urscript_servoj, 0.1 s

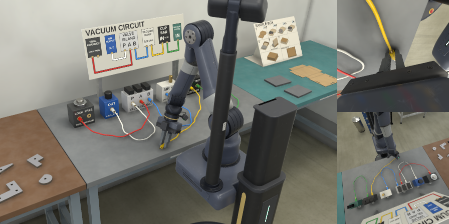R joints -13 34 125 44 31 -135, 300 135 875, -11 34 -93, -95 -32 0, 15. Torso joints 533. Base. Camera -819 902 1867, 70 -49 -52, -56 -83 4
servoj([-0.2191, 0.5877, 2.1804, 0.7597, 0.5441, -2.3642])
rq_move(221)
set_torso([0.533])
set_base([0.000, 0.000, 0.0000])

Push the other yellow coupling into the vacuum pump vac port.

servoj([-0.2172, 0.5793, 2.1801, 0.7494, 0.5507, -2.3540])
rq_move(255)
set_base([0.000, 0.000, 0.0006])
